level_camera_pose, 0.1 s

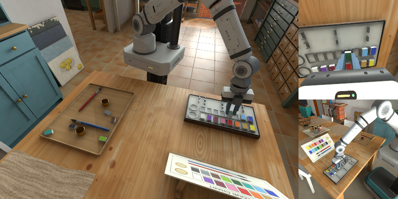R 381 524 461, 9 99 -11, 95 -12 -29, 19. Camera 574, 1 70 72, 100 -1 0
R595631365509599489595488471019

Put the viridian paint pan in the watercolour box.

R596632365509599489595488471017
